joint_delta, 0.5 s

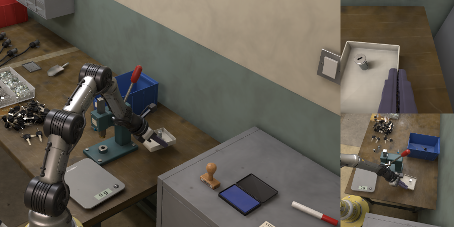R joints 16 36 30 83 -102 25 -48, 545 -257 63, 41 -55 -73, -80 -60 0, 2. Camera -973 -364 1186, 84 5 -55, 8 -100 3

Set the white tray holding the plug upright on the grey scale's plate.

R421300695618329550720503
